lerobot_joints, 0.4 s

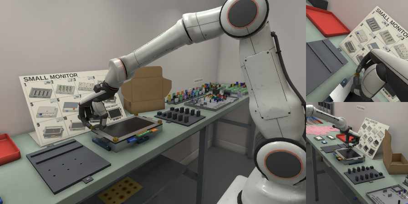R joints -14 13 101 -2 31 -16, 685 185 41, 4 2 -100, 95 30 4, 4, tips 24 48 154, 25 83 156, 9 64 89, -15 61 80, -31 59 72. Torso joints 355. Base. Camera 11 531 339, 66 -70 -25, -73 -68 -2
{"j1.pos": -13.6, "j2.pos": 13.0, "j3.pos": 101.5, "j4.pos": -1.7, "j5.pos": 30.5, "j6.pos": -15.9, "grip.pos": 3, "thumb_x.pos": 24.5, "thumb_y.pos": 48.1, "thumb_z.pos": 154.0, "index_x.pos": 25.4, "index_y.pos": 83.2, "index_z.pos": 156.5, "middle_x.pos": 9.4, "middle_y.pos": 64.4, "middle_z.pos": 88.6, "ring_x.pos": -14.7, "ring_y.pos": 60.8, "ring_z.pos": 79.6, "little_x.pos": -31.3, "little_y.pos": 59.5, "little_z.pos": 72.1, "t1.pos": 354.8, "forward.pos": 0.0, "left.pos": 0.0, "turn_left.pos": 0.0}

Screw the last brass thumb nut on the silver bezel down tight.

{"j1.pos": -19.1, "j2.pos": 12.5, "j3.pos": 102.0, "j4.pos": -34.8, "j5.pos": 35.2, "j6.pos": 29.9, "grip.pos": 0, "thumb_x.pos": 25.2, "thumb_y.pos": 53.3, "thumb_z.pos": 152.0, "index_x.pos": 26.5, "index_y.pos": 77.1, "index_z.pos": 154.3, "middle_x.pos": 9.5, "middle_y.pos": 64.5, "middle_z.pos": 88.5, "ring_x.pos": -15.0, "ring_y.pos": 61.3, "ring_z.pos": 79.4, "little_x.pos": -30.7, "little_y.pos": 59.4, "little_z.pos": 72.0, "t1.pos": 354.8, "forward.pos": 0.0, "left.pos": -0.1, "turn_left.pos": 0.0}
